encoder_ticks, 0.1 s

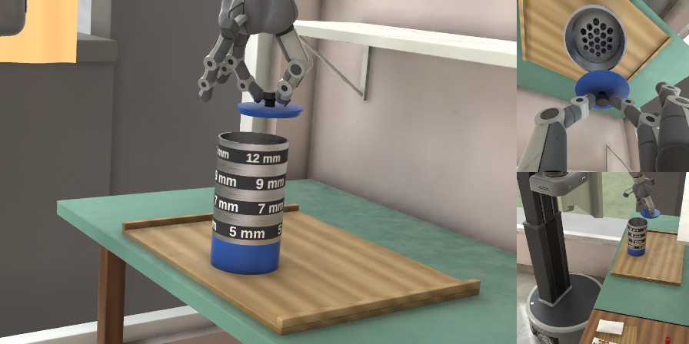R joints 8 28 22 128 3 9 -130, 539 150 267, 27 24 -93, -67 74 -1, 21, tips 0 -24 175, 30 98 175, 0 20 178, -30 104 173. Torso joints 946. Camera 96 -1085 427, 32 92 -22, 95 -32 7
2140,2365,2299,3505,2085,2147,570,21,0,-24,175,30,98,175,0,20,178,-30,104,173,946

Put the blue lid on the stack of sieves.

2243,2345,2352,3564,2086,2125,547,5,0,-19,174,30,98,176,0,12,175,-30,108,170,946
